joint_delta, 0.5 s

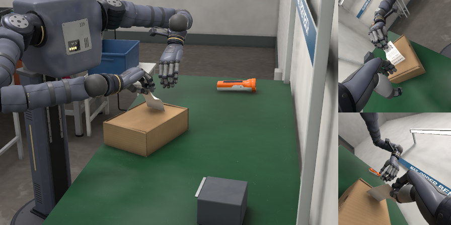R joints 55 51 -72 118 -50 21 105, 433 9 934, 21 68 -70, -6 72 69, 0, tips 16 41 124, 21 53 126, 4 54 125, -12 47 121, -28 50 109. L joints 62 68 -61 130 90 -61 -19, 408 168 916, 10 1 -99, -26 97 -2, 50, tips 15 -15 124, 21 -79 126, 4 -80 126, -13 -80 122, -27 -82 109. Torso joints 622. Base. Camera 1456 -1183 1478, -57 73 -37, 79 61 -1

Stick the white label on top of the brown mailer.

R451522514474512538434500t502514495i499489496m500494497r500500500 L483446482491448520534501t500500500i500500499m500499500r500500500l499500500
